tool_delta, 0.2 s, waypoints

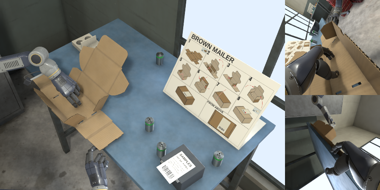R -172 1109 660, 23 29 93, -52 -77 37, 62, tips 15 8 125, 24 85 125, 7 85 125, -10 41 66, -21 39 60. L -310 1044 905, 24 96 16, -66 4 75, 51, tips 15 -15 125, 23 -82 125, 6 -80 125, -10 -41 66, -21 -39 60. Base. Camera 1864, 0 75 67, 100 0 0

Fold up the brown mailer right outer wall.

R487513501498496496501t500500500i500500500m499500500r500500499l500500500 L503506519502502500515t507516500i500501500m500500500r500500500l500500500 B500500500
